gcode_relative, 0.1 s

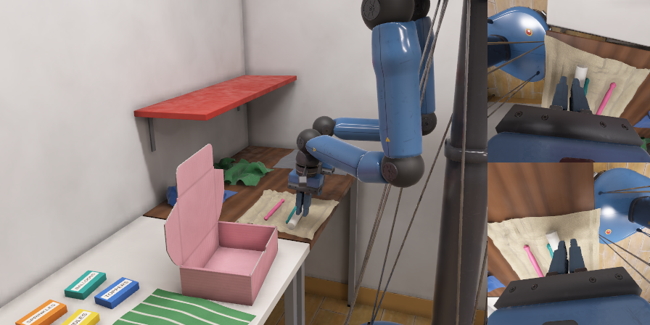R 332 -90 57, 11 0 -99, -99 0 -11, 10. L 324 90 58, 10 0 -99, 99 0 10, 11. Base. Camera -91 1332 642, 42 -86 -31, -90 -42 -5

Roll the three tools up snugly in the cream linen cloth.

T1 G91 G1 X0.0 Y0.0 Z0.0 A0.0 B0.0 C0.0 S9.2
T2 G91 G1 X-0.5 Y0.0 Z-0.1 A0.0 B0.0 C0.0 S13.9
